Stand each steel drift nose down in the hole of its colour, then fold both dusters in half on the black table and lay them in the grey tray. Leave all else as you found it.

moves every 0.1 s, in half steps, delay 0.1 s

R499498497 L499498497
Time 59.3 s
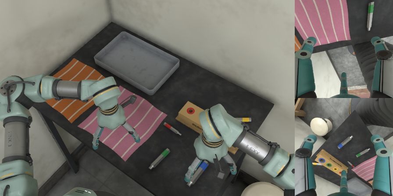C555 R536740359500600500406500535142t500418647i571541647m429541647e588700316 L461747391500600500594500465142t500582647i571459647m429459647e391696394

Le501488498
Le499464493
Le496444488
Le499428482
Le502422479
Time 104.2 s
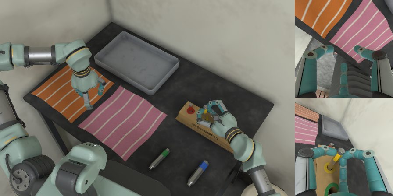C555 R543760425453516587588501548009t500474631i506501630m495500630e585761305 L435747428500600500583500556060t500538647i533481647m467481647e368679409

R499508497
R499510497
R499512497
R499512497
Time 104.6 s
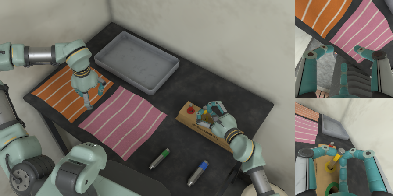C555 R543762425453516587588501548009t500474631i506501630m495500630e584761305 L435747428500600500583500556060t500538647i533481647m467481647e368679409

hold
hold
hold
hold
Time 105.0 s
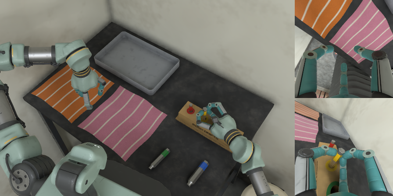C555 R543763425453516587588501548009t500474631i506501630m495500630e584762305 L435747428500600500583500556060t500538647i533481647m467481647e368679409

R499500497490498494500t500508495i486495488m514494488
R500502496480498490500t500505497i489497492m511496492
R500504496470500483500t500503498i492498494m508498494
R500506496465500481500t500502499i493499496m507499496
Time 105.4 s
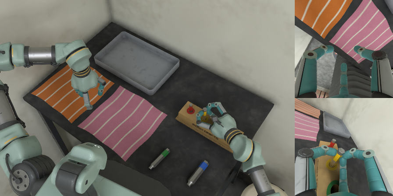C555 R543765424453527584588501548009t500473632i506501630m495501630e586758306 L435747428500600500583500556060t500538647i533481647m467481647e368679409

R499506497463500480500t500501499i495500497m505499497
R501506498461500479500t500500499i496500498m504500498
R501506498461500479500
R501504498464500478500t500500501i497500499m503500499
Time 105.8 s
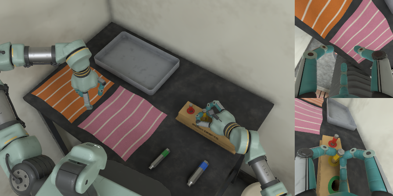C555 R543767424457545578588501548011t500472631i506501631m495501631e589750312 L435747428500600500583500556060t500538647i533481647m467481647e368679409

R501502498472500484500t500500501i499500499m501500499
R501502498i500500499m499500500
Rt500499502i501501500m498501500
Rt500497505i503501500m497502500
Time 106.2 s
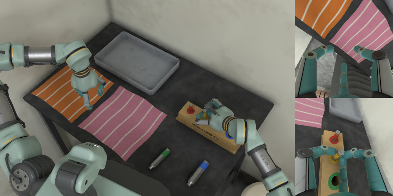C555 R544768424460557572588501548013t500471633i508502631m493501631e590745316 L435747428500600500583500556060t500538647i533481647m467481647e368679409

Rt500497506i504502500m497502500
Rt500493507i512508501m488508501
Rt500497501i515511501m484511501
Rt500498497m486510501
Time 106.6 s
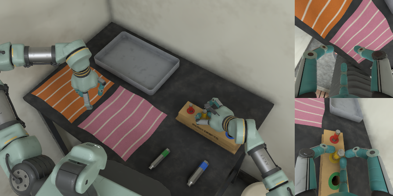C555 R544768424460558572588501548032t500465640i517509632m483508632e590745316 L435747427500600500583500556060t500538647i533481647m467481647e368679409

Rt500501495m492506501
Rt500502496m496503501
Rt500505496m497502501
Rt500505497m496502501
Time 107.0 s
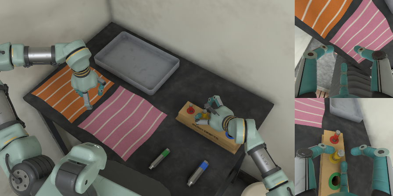C555 R543767424460558572588501548041t500469633i524514632m478513632e590744316 L435747427500600500583500556060t500538647i533481647m467481647e368679409

R501496498
R501494498t500499499i503502500m493504501
R502490496t500498500
R501484492m493503501
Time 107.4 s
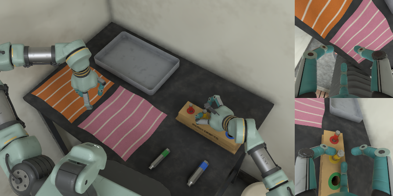C555 R543767424460558572588501548044t500470632i526515632m474515632e590744317 L435747428500600500583500556060t500538647i533481647m467481647e368679409

R504472486500502500500
R501458481498504499500m496501501
R495444472493512497500m502499500
R481436462485520494500
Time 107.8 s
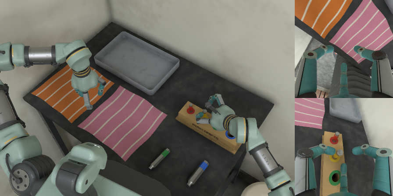C555 R544761421463559572589501545048t500469632i527515632m470517633e592741316 L435747428500600500583500556060t500538647i533481647m467481647e368679409

R459436453474534489500
R441438445464546487500m502499499
R426448439456558486500m501499500
R419458436451568488500
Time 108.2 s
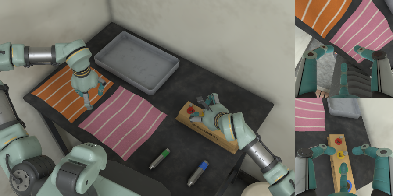C555 R535753413483574565597502523047t500469632i527516632m472516633e592730323 L435746427500600500583500556060t500538647i533481647m467481647e368679409

R416474432447572493500
R414490431445574497500
R414512431445572503500e418420624
R416532432445572507500e412450611
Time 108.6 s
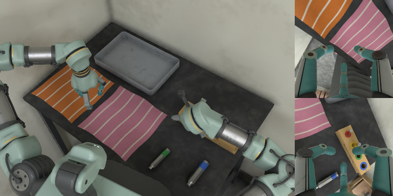C555 R524752404504588547599502489047t500469632i527516632m473515633e582715343 L435747428500600500583500556060t500538647i533481647m467481647e368679409

R417554433444572514500e416492593
R419572434447570519500e426524573
R425588436452566521500e442560551
R431596441458560522500
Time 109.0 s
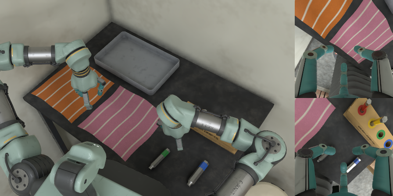C555 R511764392508599514586501449047t500469632i527516632m473515633e571715356 L435747428500600500583500556060t500538647i533481647m467481647e368678409

R447596452468548519500
R461586464478536517500
R477564477486522512500
R488544488
